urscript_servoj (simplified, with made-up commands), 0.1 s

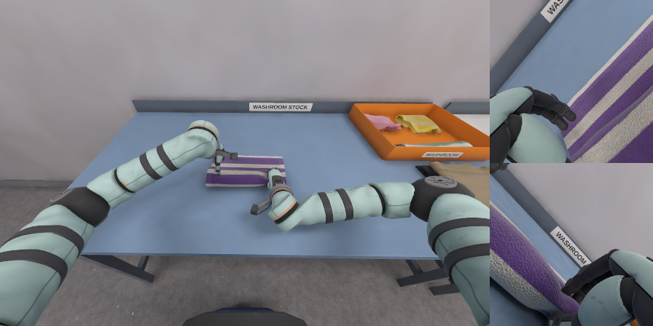R joints 77 47 -89 117 29 -104 139, 554 -93 825, 53 -1 -85, 85 -2 53, 16, tips 13 24 105, 18 52 106, 3 53 106. L joints 70 37 -47 97 73 -107 92, 592 90 866, -6 0 -100, -100 3 6, 60, tips 12 -3 104, 18 -76 105, 3 -75 105. Torso joints 179. Base. Head 0 34. Camera 190 0 1296, 69 0 -72, 0 -100 0
right: servoj([1.3415, 0.8147, -1.5495, 2.0404, 0.5053, -1.8159, 2.4338])
right: rq_move(204)
right: set_thumb([0.013, 0.024, 0.105])
right: set_index([0.018, 0.052, 0.106])
right: set_middle([0.003, 0.053, 0.106])
left: servoj([1.2136, 0.6523, -0.8165, 1.6872, 1.2716, -1.8641, 1.6084])
left: rq_move(65)
left: set_thumb([0.012, -0.003, 0.104])
left: set_index([0.018, -0.076, 0.105])
left: set_middle([0.003, -0.075, 0.105])
set_torso([0.179])
set_base([0.000, 0.000, 0.0000])
set_head([-0.0001, 0.5985])

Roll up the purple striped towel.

right: servoj([1.3415, 0.8138, -1.5503, 2.0377, 0.5048, -1.8138, 2.4336])
right: rq_move(215)
right: set_thumb([0.013, 0.026, 0.105])
right: set_index([0.018, 0.050, 0.105])
right: set_middle([0.003, 0.051, 0.105])
left: servoj([1.1862, 0.6804, -0.8220, 1.7984, 1.1869, -1.8694, 1.6678])
left: rq_move(66)
left: set_thumb([0.013, -0.004, 0.105])
set_head([-0.0001, 0.5966])
